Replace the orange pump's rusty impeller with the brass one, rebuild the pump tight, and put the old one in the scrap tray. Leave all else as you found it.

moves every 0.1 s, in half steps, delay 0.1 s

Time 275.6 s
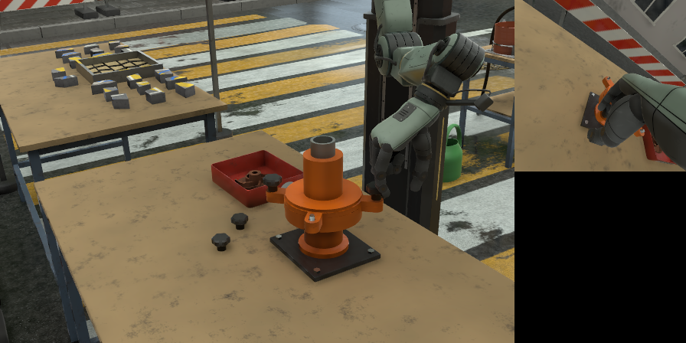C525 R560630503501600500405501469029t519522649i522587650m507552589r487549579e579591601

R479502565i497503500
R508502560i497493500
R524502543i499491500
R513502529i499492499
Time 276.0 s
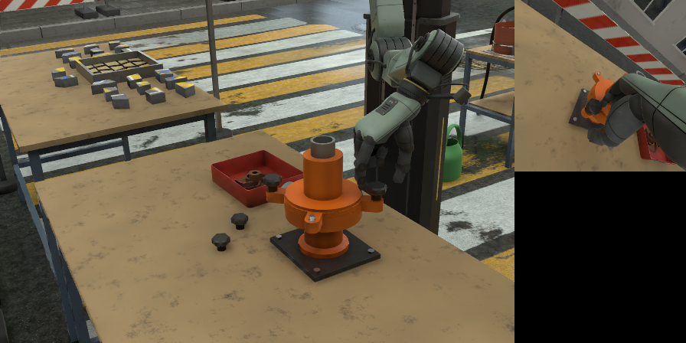C525 R557630515501600499405501470033t519521649i518596650m507552589r487549579e579596611

R497500519i500496499
R493500510i501498500
hold
hold
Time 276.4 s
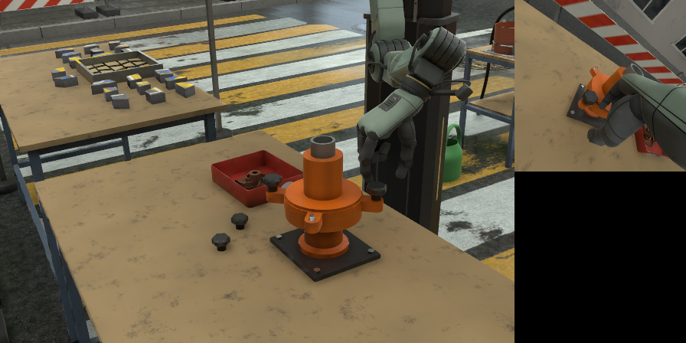C525 R558630518501600500404501471031t519521649i519591650m507552589r487549579e579597613

R503500499
hold
R503500499
R532500494
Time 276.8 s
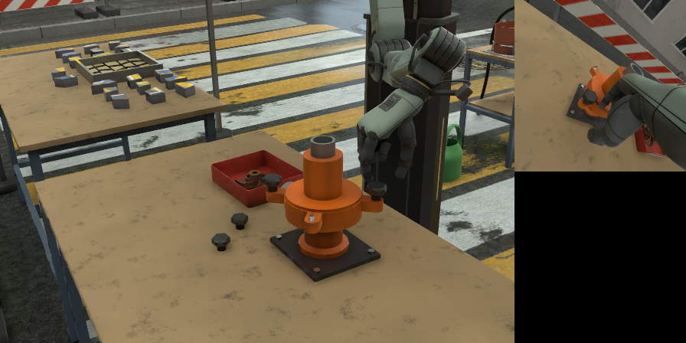C525 R558631518501600500404501471031t519521649i520591650m507552589r487549580e579597613

R562500482
R544500461501500503500
R504500442
R481500439
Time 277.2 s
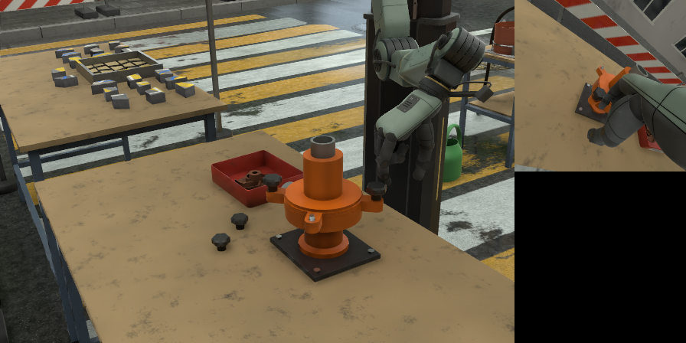C525 R567631512499600501404499471030t519521649i520589650m507552589r487549580e582593605

R470500447
R448502465i499509501
R432502484498500499500i498511501
R455502520i498510500
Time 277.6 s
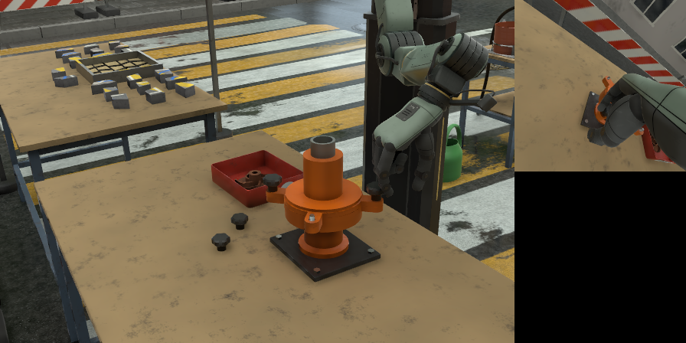C525 R559631502500600501405500470029t519521649i521587650m507552589r487549580e579590599

R492500552i499504500
R517500562i500498500
R526500555i500493500
R548502539i501487500
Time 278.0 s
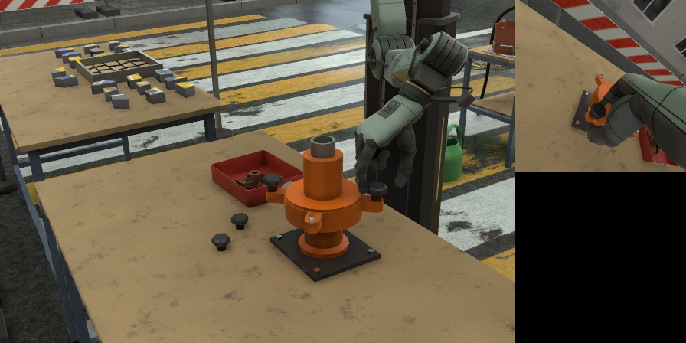C525 R556631510500600500404500470036t519522649i519602650m507552589r487549580e579594607

R567502517i502485499
R546500478i502486499
R506502447i501495500
R481502439i500502500
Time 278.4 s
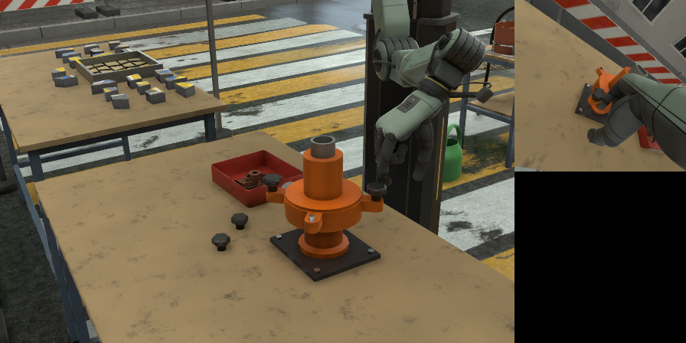C525 R567631512499600500404499471029t519521649i520587649m507552589r487549580e582594606

R472500448i499506501
R451500465i499511501
R435500483i498512501
R453502519i498511501
